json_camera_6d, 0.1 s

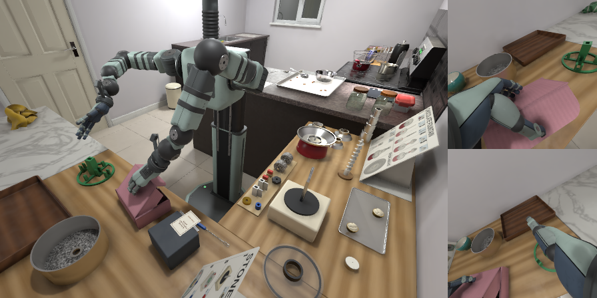R -491 -81 800, 48 79 -39, -86 51 -2, 24, tips 47 87 62, 22 118 84, 4 129 86, -15 122 82. L -291 113 744, -26 41 88, 73 -52 45, 81, tips 13 6 103, 18 -88 104, 4 -88 105, -11 -89 102. Base. Camera 651, 2 -81 -58
{"right": {"position": [-0.491, -0.081, 0.800], "rotation": [-0.182, -0.344, -0.921, -0.858, 0.513, -0.022], "gripper": 0.024, "thumb": [0.047, 0.087, 0.062], "index": [0.022, 0.118, 0.084], "middle": [0.004, 0.129, 0.086], "ring": [-0.015, 0.122, 0.082]}, "left": {"position": [-0.291, 0.113, 0.744], "rotation": [-0.638, -0.753, 0.163, 0.726, -0.517, 0.454], "gripper": 0.081, "thumb": [0.013, 0.006, 0.103], "index": [0.018, -0.088, 0.104], "middle": [0.004, -0.088, 0.105], "ring": [-0.011, -0.089, 0.102]}, "base": [0.000, 0.000, 0.000]}

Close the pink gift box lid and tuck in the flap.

{"right": {"position": [-0.491, -0.081, 0.801], "rotation": [-0.182, -0.344, -0.921, -0.858, 0.513, -0.022], "gripper": 0.023, "thumb": [0.047, 0.087, 0.062], "index": [0.023, 0.120, 0.082], "middle": [0.004, 0.129, 0.086], "ring": [-0.015, 0.121, 0.082]}, "left": {"position": [-0.291, 0.113, 0.744], "rotation": [-0.638, -0.753, 0.163, 0.726, -0.517, 0.454], "gripper": 0.081, "thumb": [0.013, 0.004, 0.104], "index": [0.018, -0.088, 0.104], "middle": [0.004, -0.088, 0.105], "ring": [-0.011, -0.089, 0.102]}, "base": [0.000, 0.000, 0.000]}
